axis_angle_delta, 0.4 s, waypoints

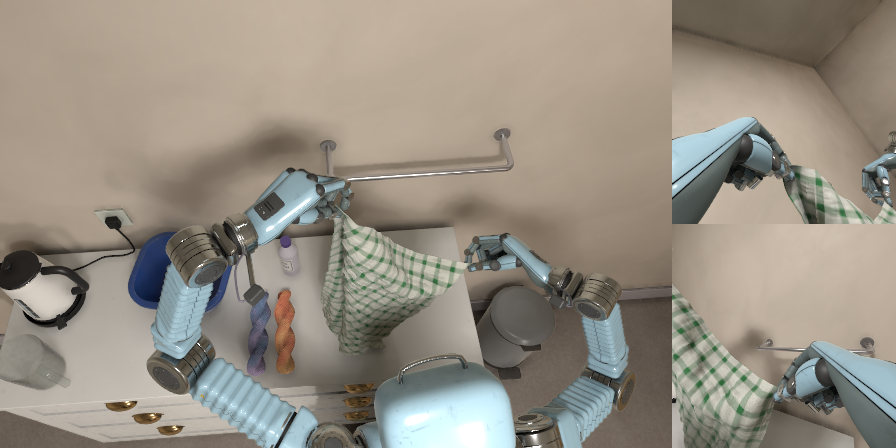R 413 -154 1266, -10 74 -67, 95 27 16, 0, tips 19 83 125, 19 94 128, 7 69 81, -10 65 58, -22 62 51. L 402 132 1547, 22 -54 -81, -50 66 -57, 0, tips 17 -79 126, 18 -94 128, 6 -71 80, -9 -65 57, -22 -62 51. Camera -44 156 2232, 52 -2 -86, -7 -100 -2

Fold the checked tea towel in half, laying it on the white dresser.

right position: -2.4 -4.8 7.8; rotation: -0.75 -0.60 -0.28 15.0; gripper: 0.1; thumb: -0.1 1.6 -0.8; index: 0.3 -2.1 -0.9; middle: 0.1 -0.1 -0.4; ring: 0.0 0.0 0.0; little: 0.1 0.0 0.0
left position: -2.1 2.6 -1.9; rotation: 0.13 0.26 0.96 13.2; thumb: 0.1 -1.9 -0.7; index: 0.4 2.1 -0.9; middle: 0.1 0.1 -0.4; ring: 0.0 0.0 0.0; little: 0.0 0.0 0.0
